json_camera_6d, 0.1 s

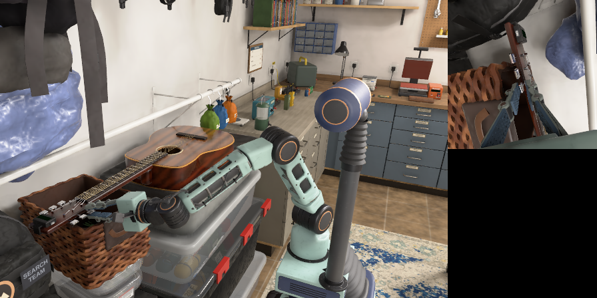R -378 181 1118, -89 7 46, -20 -95 -25, 17. Camera 1622, 3 -94 -35
{"arm": {"position": [-0.378, 0.181, 1.118], "rotation": [-0.415, 0.314, -0.854, -0.199, -0.947, -0.251], "gripper": 0.017}}

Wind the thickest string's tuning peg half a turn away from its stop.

{"arm": {"position": [-0.367, 0.181, 1.112], "rotation": [-0.415, 0.315, -0.854, -0.201, -0.947, -0.252], "gripper": 0.018}}
